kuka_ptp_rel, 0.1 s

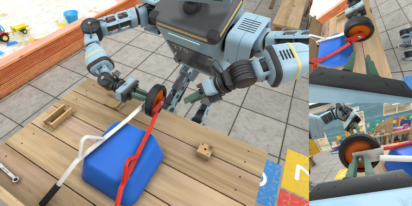R joints 117 36 -107 100 16 38 56, 474 29 134, -16 99 -1, 99 16 4, 20. L joints 17 116 18 134 -50 30 -77, 433 208 196, 30 -64 -70, -84 17 -51, 30. Torso joints 294. Base. Camera 972 479 758, -55 -45 -70, -63 77 0

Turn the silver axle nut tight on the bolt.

R: PTP_REL {A1 -0.06, A2 -0.02, A3 0.05, A4 -0.06, A5 -0.04, A6 0.04, A7 -0.14}
R: GRIP(7.0)
